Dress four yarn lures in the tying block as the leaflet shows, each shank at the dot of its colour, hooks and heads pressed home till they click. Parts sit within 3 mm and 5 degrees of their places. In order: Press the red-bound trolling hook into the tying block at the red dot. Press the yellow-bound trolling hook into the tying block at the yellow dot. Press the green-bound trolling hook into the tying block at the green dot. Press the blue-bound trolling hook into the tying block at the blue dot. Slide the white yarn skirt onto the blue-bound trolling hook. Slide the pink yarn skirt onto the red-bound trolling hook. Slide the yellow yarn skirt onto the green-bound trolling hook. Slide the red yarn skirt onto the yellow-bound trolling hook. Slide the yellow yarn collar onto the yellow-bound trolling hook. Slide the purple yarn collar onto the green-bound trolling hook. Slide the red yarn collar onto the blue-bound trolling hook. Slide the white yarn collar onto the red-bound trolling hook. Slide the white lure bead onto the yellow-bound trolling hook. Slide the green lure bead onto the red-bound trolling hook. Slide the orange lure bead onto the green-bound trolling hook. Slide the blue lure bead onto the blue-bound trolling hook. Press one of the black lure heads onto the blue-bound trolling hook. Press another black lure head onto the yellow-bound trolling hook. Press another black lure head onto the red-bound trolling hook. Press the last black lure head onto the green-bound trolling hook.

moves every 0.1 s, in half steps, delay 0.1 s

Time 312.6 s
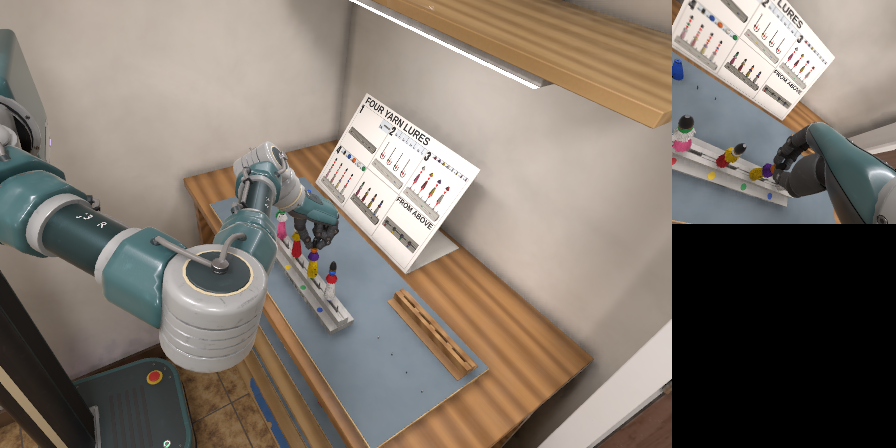C541 R506649404503600492591500542004t515536624i524555625m506556625r490543556l478542551e480586314

R497504500t500499500i500502500m500502500
Rt500499500i500503500m500503500
Rt500498500i500503500m500503500
Rt500492500i500510500m500508500r500498504l501498502
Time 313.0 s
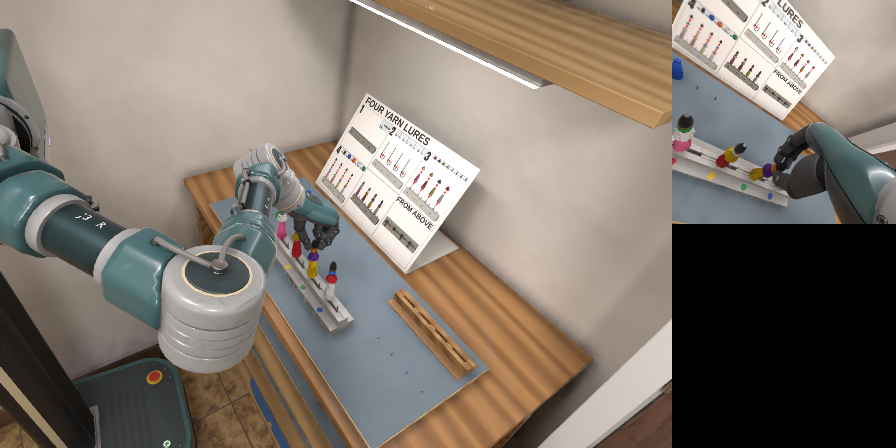C541 R506649404503600492591500542009t515534625i524557625m506558625r490543556l478542551e480587314

Rt500488500i500515500m500513500r500499503l501497503
Rt500487500i500514500m500513500r500498507l500498505
Rt500492500i500508500r500500504l500499504
Rr500500504
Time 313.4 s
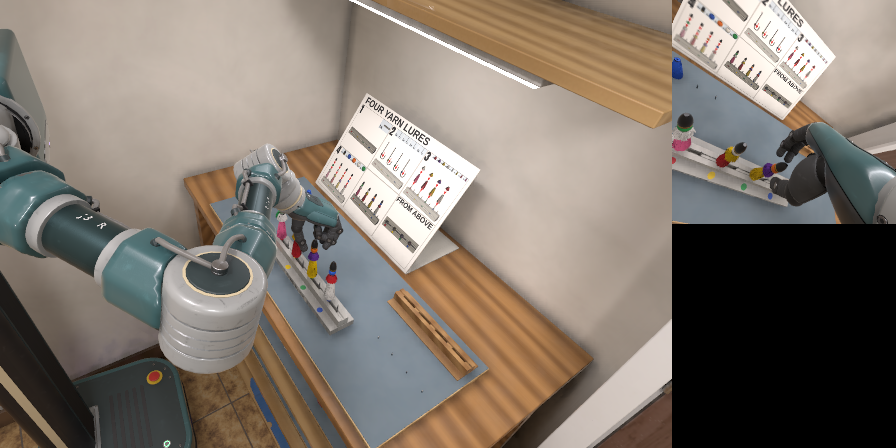C541 R506650404503600492591500542033t515523625i524572625m506571625r490542560l479539554e480587314

R497496503r500500502l501500502
R496478501r500500502
R497456500l500500502
R496436490r500499501
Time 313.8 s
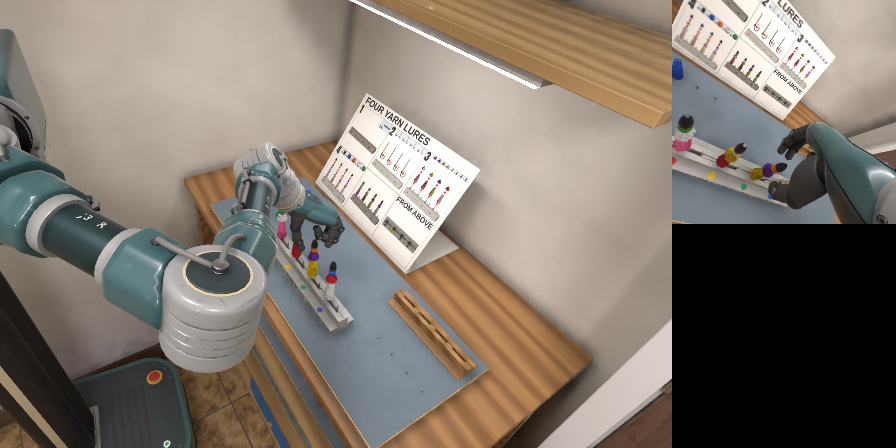C541 R506648404503600492591500542040t515519625i524574625m506574625r490541564l479539558e480586314

R493424477r500499501
R490420456r500499501e476462452
R485424438
R483434430r500500501
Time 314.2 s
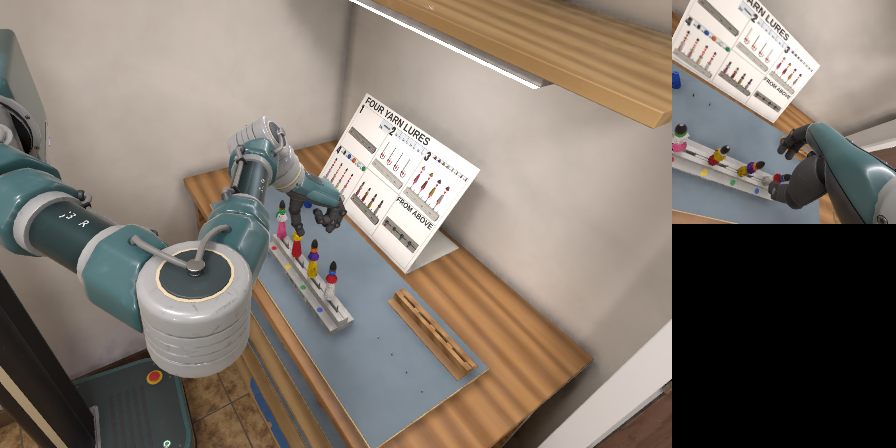C541 R505633399504600492591500542040t515519625i524574625m506574625r490540565l478539559e477580308

R485444433
R489458448
R491470465
R494484484
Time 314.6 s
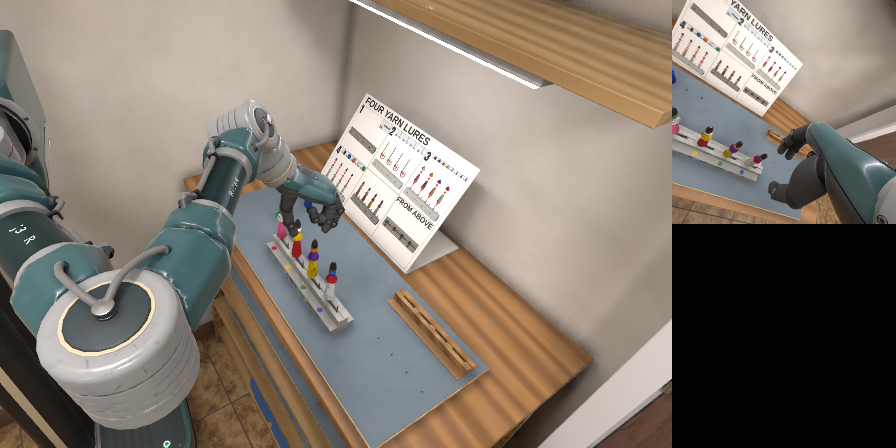C541 R503621385504600493591500542040t515519625i524574625m506574625r490540566l478539559e468576295

hold
hold
hold
hold
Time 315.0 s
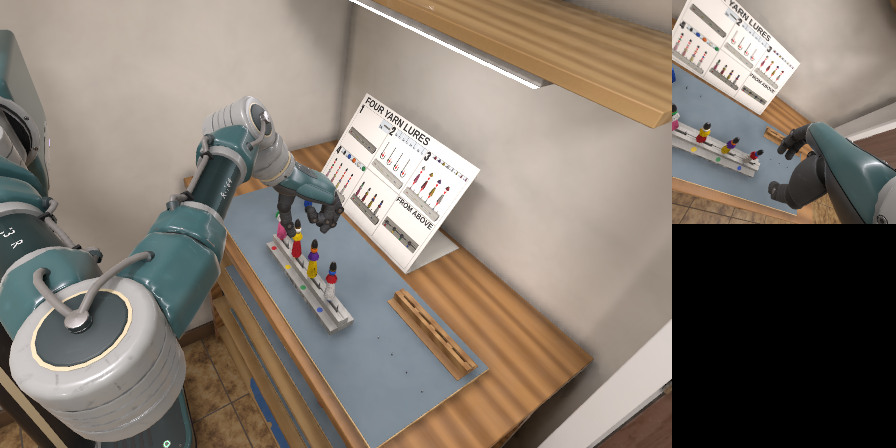C541 R503619383503600492591500542040t515519625i524574625m506574625r490540566l478539559e466576293

hold
hold
R497500503
hold
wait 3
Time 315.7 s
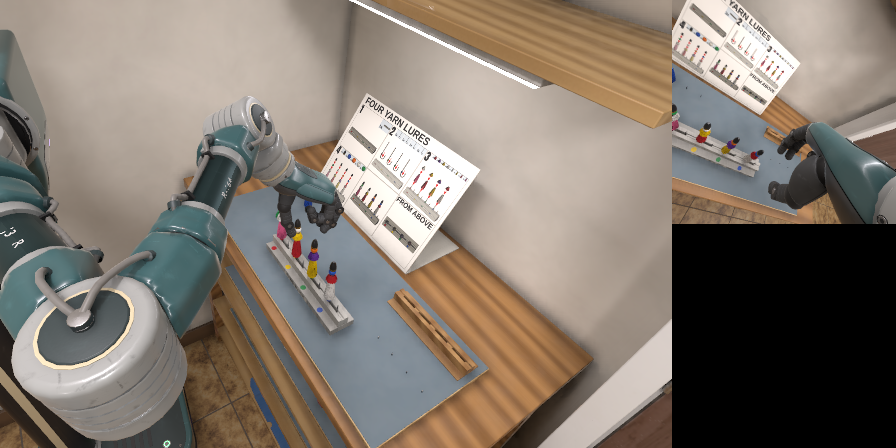C541 R503620383503600492591500542040t515519625i524574625m506574625r490540566l478539559e467576293

hold
hold
hold
hold
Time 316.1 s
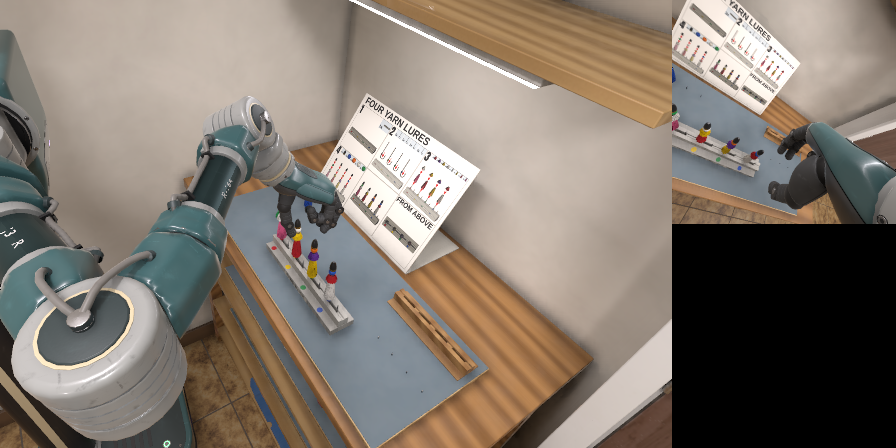C541 R503620383503600492591500542040t515519625i524574625m506574625r490540566l478539559e467576293

hold
hold
hold
hold
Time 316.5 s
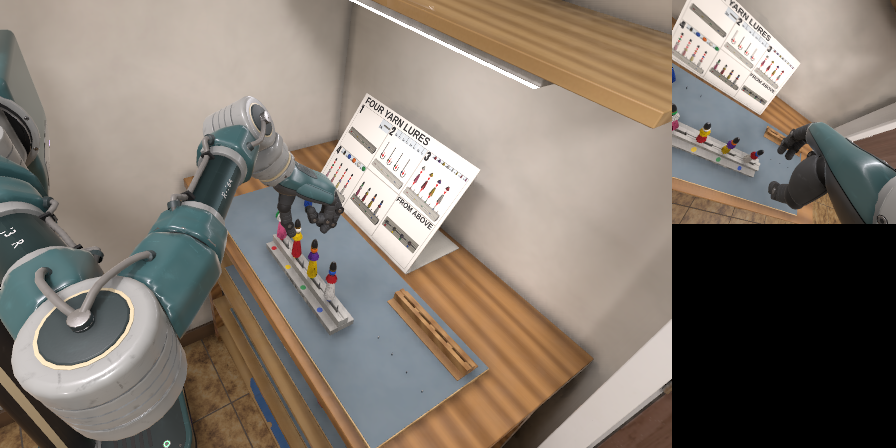C541 R503620383503600492591500542040t515519625i524574625m506574625r490540566l478539559e467576293

done
